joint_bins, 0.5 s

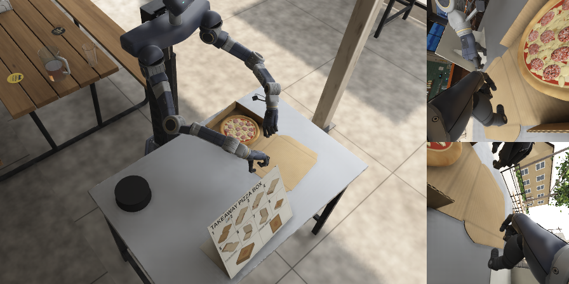R joints 18 62 -48 42 71 -48 -78, 745 -130 897, 51 -7 -86, 33 94 11, 28, tips 16 17 107, 16 76 108, 6 44 74, -10 40 66, -21 39 60. L joints 26 63 -65 67 66 -57 -54, 654 80 916, 41 11 -91, -26 97 0, 22, tips 16 -21 106, 17 -72 107, 6 -44 74, -10 -40 66, -21 -39 59. Torso joints 575. Base. Camera 1209 -1069 2389, -39 48 -79, 74 67 4

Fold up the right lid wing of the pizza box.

130 120 144 121 151 133 99 74 128 128 128 128 128 128 128 128 128 128 128 128 128 128 128 120 122 117 173 119 111 171 49 127 129 129 128 127 129 128 128 131 128 128 130 128 128 130 129 128 128 128
